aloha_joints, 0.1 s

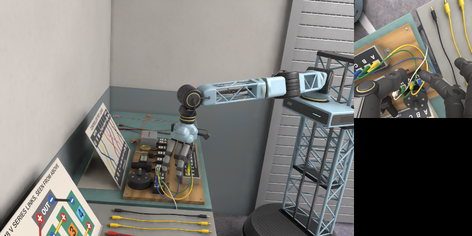R joints -34 84 -73 40 -107 -84 137, 961 245 994, 1 0 -100, 78 63 1, 23, tips 0 -24 176, 30 88 177, 0 22 178, -30 94 176. Torso joints 625. Base. Camera 1528 1372 1612, -40 -86 -32, -92 39 8
[-0.585, 1.461, -1.271, 0.698, -1.871, -1.458, 2.385, 0.15, 0.000, -0.024, 0.176, 0.030, 0.088, 0.177, 0.000, 0.022, 0.178, -0.030, 0.094, 0.176, 0.625, 0.000, 0.000, 0.000]

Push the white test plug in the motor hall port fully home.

[-0.612, 1.447, -1.273, 0.773, -1.870, -1.410, 2.227, 0.15, 0.000, -0.025, 0.176, 0.030, 0.085, 0.177, 0.000, 0.022, 0.178, -0.030, 0.090, 0.177, 0.625, 0.000, 0.000, 0.000]
